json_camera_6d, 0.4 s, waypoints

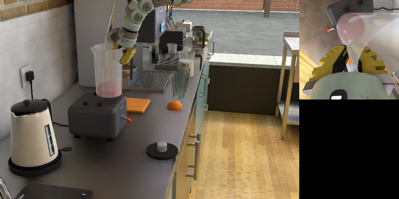R -110 -155 1399, -31 83 46, -87 -45 22, 3. Camera 663, 0 -94 -35
{"arm": {"position": [-0.110, -0.155, 1.399], "rotation": [-0.393, 0.332, -0.858, -0.866, -0.447, 0.223], "gripper": 0.003}}

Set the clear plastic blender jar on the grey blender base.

{"arm": {"position": [-0.163, -0.155, 1.415], "rotation": [-0.298, 0.339, -0.892, -0.894, -0.427, 0.136], "gripper": 0.000}}
